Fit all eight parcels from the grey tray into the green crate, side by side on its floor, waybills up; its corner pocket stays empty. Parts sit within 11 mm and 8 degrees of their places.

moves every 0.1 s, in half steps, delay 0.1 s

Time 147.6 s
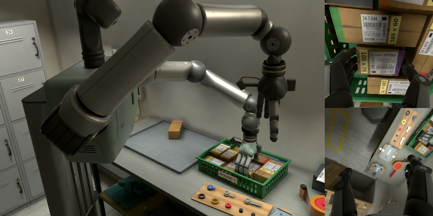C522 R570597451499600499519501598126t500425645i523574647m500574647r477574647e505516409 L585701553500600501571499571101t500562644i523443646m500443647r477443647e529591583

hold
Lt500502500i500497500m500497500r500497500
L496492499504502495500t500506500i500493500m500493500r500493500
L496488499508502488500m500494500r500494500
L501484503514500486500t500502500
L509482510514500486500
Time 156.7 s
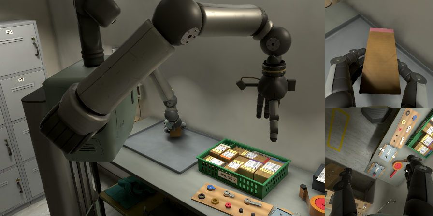C522 R570597451499600499518501598126t500425645i523574647m500574647r477574647e505516409 L505700672505572569600499493062t500543645i523464646m500464647r477464647e474576617

L503462486463462497500
L502468488461462495500
L502470488462460493500
L500472489463462491500
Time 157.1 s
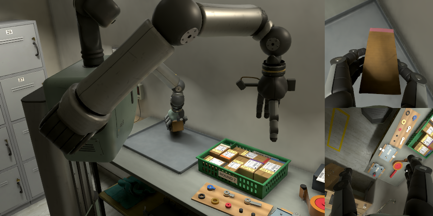C522 R570597451499600499519501598126t500425645i523574647m500574647r477574647e505516409 L506694669490589545597499522062t500543645i523464646m500464647r477464647e468572618

L502474488464462487500
L500476487465462484500
L500478487466462482500
L498482489467462480500
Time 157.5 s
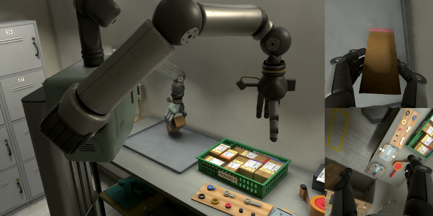C522 R570597451499600499518501598126t500425645i523574647m500574647r477574647e505516409 L506690666491598517587499550062t500543645i523464646m500464647r477464647e466571618

L498486489470464477500
L496488488471464475500
L496488488473462474500
L494492487476462472500
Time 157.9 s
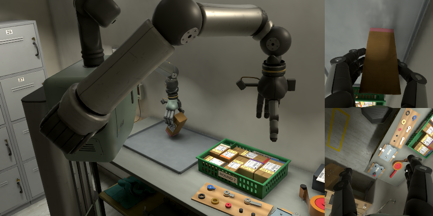C522 R570597451499600499518501598126t500425645i523574647m500574647r477574647e505516409 L507688663507600493569500572062t500543645i523464646m500464647r477464647e463571618

L495494485477464469500
L495496485480464467500
L495498485482462466500
L495504483485462465500
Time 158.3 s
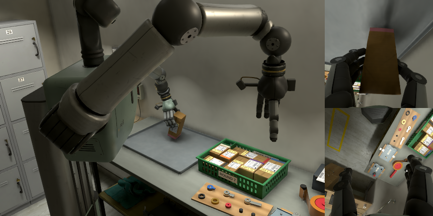C522 R570597451499600499519501598126t500425645i523574647m500574647r477574647e505516409 L507687660533593483546500589062t500543645i523464646m500464647r477464647e451573618

L493506483487464464500
L495508485492470470500
L496510488495478479500
L498508493498490489500
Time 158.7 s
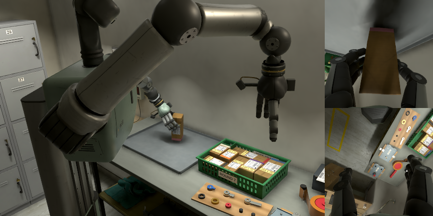C522 R569597451499600499518501598126t500425645i523574647m500574647r477574647e505516409 L507690657558581487522500598062t500543645i523464646m500464647r477464647e432583613

L499504497
hold
L498496499500500500500
hold
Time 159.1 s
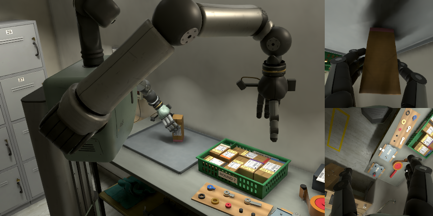C522 R570597451499600499519501598126t500425645i523574647m500574647r477574647e505516409 L507691657560579488520500598062t500543645i523464646m500464647r477464647e430586611

hold
L497500497
L499504497
L498506499502500501500
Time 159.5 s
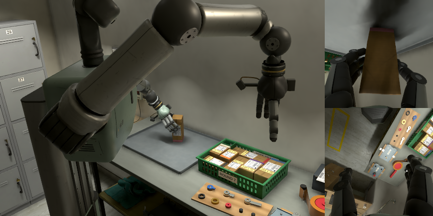C522 R570597451499600499519501598126t500425645i523574647m500574647r477574647e505516409 L507692657560579488519500598062t500543645i523464646m500464647r477464647e430586611

L498504499
hold
hold
hold
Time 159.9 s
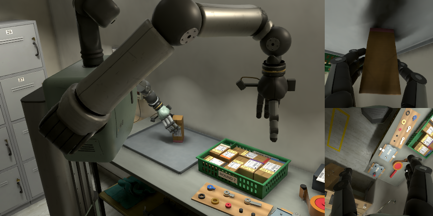C522 R570597450499600499519501598126t500425645i523574647m500574647r477574647e505516409 L507692657560579489520499598062t500543645i523464646m500464647r477464647e430587611

hold
Lt500493500i500504500m500504500r500504500
L496496499t500501500i500501500m500501500r500501500
Li500499500m500499500r500499500
L498496499
Lt500500499i500499500m500499500r500499500
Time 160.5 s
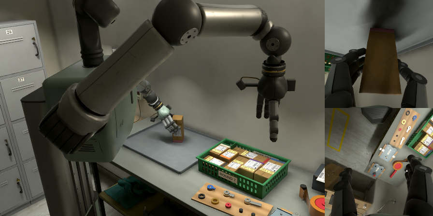C522 R570597451499600499519501598126t500425645i523574647m500574647r477574647e505516409 L507692657560579489519499598065t500545645i523463647m500462647r477462647e430587611

Lt500501500i500499500m500499500r500499500
L499496497501500498500t500504500i500494500m500494500r500494500
L499492497t500509500i500489500m500489500r500489500
L496476499t500511500i500487500m500487500r500487500
L496454499t500511500i500487500m500487500r500487500
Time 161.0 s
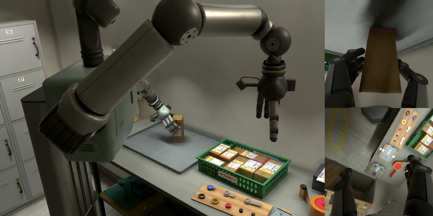C522 R570597451499600499518501598126t500425645i523574647m500574647r477574647e505516409 L507692657561579489519499598074t500549645i523457647m500457647r477457647e430587611

L497420497t500510500i500490500m500490500r500490500
L497398497499494502500t500505500e465448490
L498414493501474509500t500502500e455458482
L501442492504454514500e453478477
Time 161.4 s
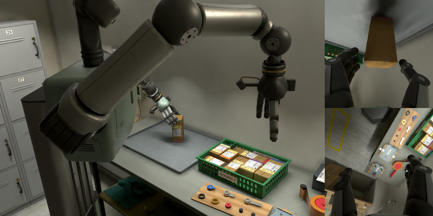C522 R570597451499600499518501598126t500425645i523574647m500574647r477574647e505517409 L507676657560579490517499598098t500560645i523444647m500444647r477444647e424577610

L503462492506442513500i500499500e457494478
L503476492509438510500
L503482492511438504500
L503484492513440500500
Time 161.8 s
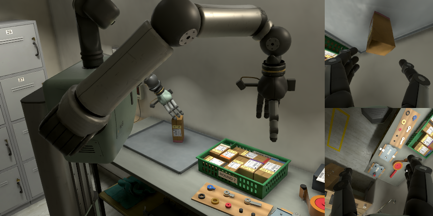C522 R570597450499600499519501598126t500425645i523574647m500574647r477574647e505517410 L507667656551584517478494597099t500559645i523443647m500443647r477443647e414574605

L502486494514438496500e500504500
L503488492516438491500e511492510
L503492492518440485500e526484516
L501494492519444481500e526502516
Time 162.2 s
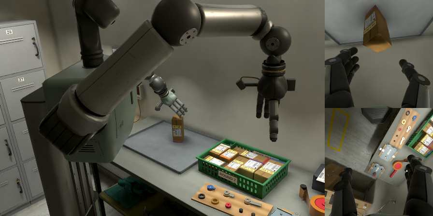C522 R570597451499600499519501598126t500425645i523574647m500574647r477574647e505517410 L508664656539580546437486576099t500560645i523443647m500443647r477443647e413575604

L500496494522446478500
L501498496524448474500
L501504496524452473500
L502508494524460474500
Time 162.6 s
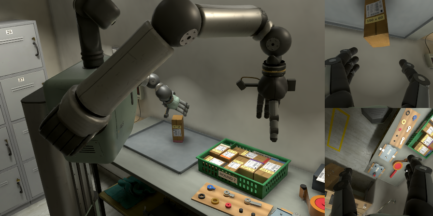C522 R570597451499600499518501598126t500425645i523574647m500574647r477574647e505517410 L509664655526565571410490542099t500560645i523443647m500443647r477443647e419578607

L500512494517472481500
L497514497511484487500
L496510499506492494500
hold
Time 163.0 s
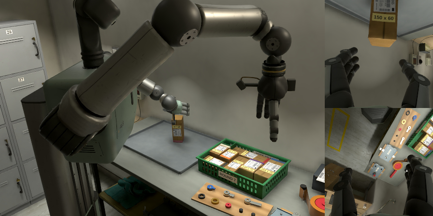C522 R570597451499600499518501598126t500425645i523574647m500574647r477574647e505517410 L510666655518551584402500520099t500560645i523443647m500443647r477443647e429579612

hold
hold
L496518499500502500500t500497500i500501500m500501500r500501500
L496540499t500494500i500504500m500504500r500504500
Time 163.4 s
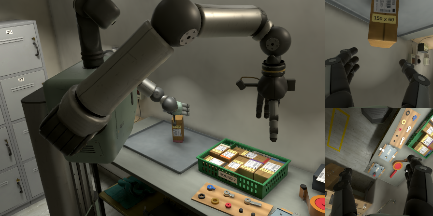C522 R570597451499600499519501598126t500425645i523574647m500574647r477574647e505517410 L509667655517550585402500519099t500560645i523443647m500443647r477443647e431579613

L496556499
L496566499i500504500m500504500r500504500e578506519
L496568499i500504500m500504500r500504500e596506517
L496566499t500498500i500504500m500504500r500504500e615504511
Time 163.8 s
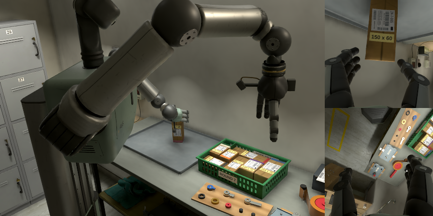C522 R570597451499600499519501598126t500425645i523574647m500574647r477574647e505517410 L509679655518550585402500520090t500555645i523446647m500447647r477447647e444578616

L494560498t500498500i500504500m500504500r500504500e624504503
L495552496t500497500i500504500m500504500r500504500e612512495
L497536497t500496500i500505500m500504500r500504500e584516491
L496520499t500496500i500505500m500504500r500505500
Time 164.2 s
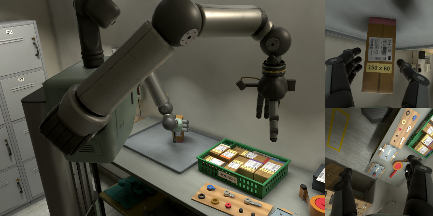C522 R570597451499600499518501598126t500425645i523574647m500574647r477574647e505517410 L509692655518550585402500521084t500553645i523451647m500451647r477451647e470579618

L494508500t500496500i500505500m500504500r500505500
Lt500496500i500505500m500505500r500505500
Lt500496500i500505500m500505500r500505500
Lt500496500i500505500m500505500r500505500
